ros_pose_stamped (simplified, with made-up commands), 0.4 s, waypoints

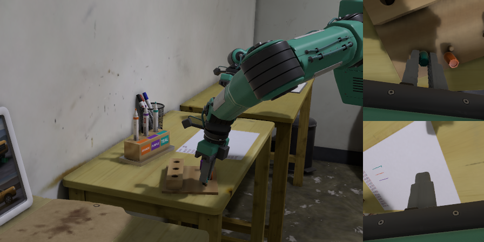R 658 -114 103, 0 43 -90, 0 -90 -43, 0. L 397 427 34, 20 2 -98, 7 -100 0, 14. Camera -248 1451 550, 56 -78 -28, -81 -59 2
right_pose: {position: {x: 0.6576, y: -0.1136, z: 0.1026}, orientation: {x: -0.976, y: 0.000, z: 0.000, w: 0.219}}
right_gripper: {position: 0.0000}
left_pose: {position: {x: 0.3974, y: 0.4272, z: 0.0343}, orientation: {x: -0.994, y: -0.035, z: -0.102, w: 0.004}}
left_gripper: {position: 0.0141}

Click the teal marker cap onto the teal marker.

right_pose: {position: {x: 0.6575, y: -0.1135, z: 0.1027}, orientation: {x: -0.975, y: 0.000, z: 0.000, w: 0.220}}
right_gripper: {position: 0.0004}
left_pose: {position: {x: 0.3976, y: 0.4277, z: 0.0471}, orientation: {x: -0.994, y: -0.035, z: -0.103, w: 0.005}}
left_gripper: {position: 0.0002}
